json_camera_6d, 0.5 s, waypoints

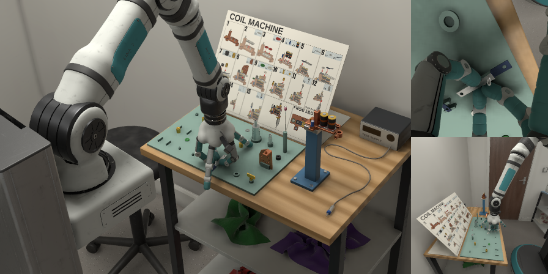R 37 72 1866, 7 80 60, -81 -30 50, 8, tips 0 -12 132, 104 -34 136, 5 10 132, -8 11 132, -106 -35 135. Base. Camera 1162, -6 -80 -59
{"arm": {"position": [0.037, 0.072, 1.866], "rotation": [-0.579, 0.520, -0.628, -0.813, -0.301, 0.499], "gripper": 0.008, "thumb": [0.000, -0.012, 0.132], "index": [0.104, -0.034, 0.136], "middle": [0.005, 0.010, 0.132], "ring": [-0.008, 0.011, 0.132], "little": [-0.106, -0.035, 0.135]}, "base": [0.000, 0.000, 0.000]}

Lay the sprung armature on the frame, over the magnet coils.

{"arm": {"position": [0.035, 0.064, 1.859], "rotation": [-0.579, 0.513, -0.634, -0.813, -0.302, 0.498], "gripper": 0.000, "thumb": [0.000, 0.000, 0.123], "index": [0.095, -0.031, 0.142], "middle": [0.002, -0.001, 0.123], "ring": [-0.001, 0.001, 0.124], "little": [-0.100, -0.033, 0.140]}, "base": [0.000, 0.000, 0.000]}
